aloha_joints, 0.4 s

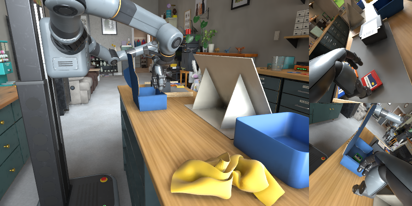R joints 49 105 -51 128 135 -57 -63, 421 -255 938, 1 1 -100, 4 100 1, 37, tips 16 20 124, 26 73 124, 6 73 124, -15 73 121. L joints 40 51 -6 63 85 -96 -69, 615 419 886, 0 -2 -100, -33 94 -2, 64, tips 17 -7 124, 27 -87 125, 6 -87 125, -13 -40 67. Torso joints 597. Base. Camera 194 -1040 1096, 25 93 -27, 97 -26 -1
[0.706, 0.890, -0.101, 1.099, 1.482, -1.667, -1.207, 0.66, 0.017, -0.007, 0.124, 0.027, -0.087, 0.125, 0.006, -0.087, 0.125, -0.013, -0.040, 0.067, 0.856, 1.839, -0.884, 2.228, 2.356, -0.997, -1.107, 0.38, 0.016, 0.020, 0.124, 0.026, 0.073, 0.124, 0.006, 0.073, 0.124, -0.015, 0.073, 0.121, 0.597, 0.000, 0.000, 0.000]

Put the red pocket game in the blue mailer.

[0.675, 0.847, -0.121, 1.038, 1.452, -1.597, -1.271, 0.67, 0.017, -0.006, 0.124, 0.027, -0.087, 0.125, 0.006, -0.086, 0.125, -0.013, -0.040, 0.067, 0.856, 1.839, -0.884, 2.228, 2.357, -0.997, -1.107, 0.39, 0.017, 0.020, 0.123, 0.026, 0.074, 0.124, 0.006, 0.073, 0.124, -0.015, 0.073, 0.121, 0.597, 0.000, 0.000, 0.000]
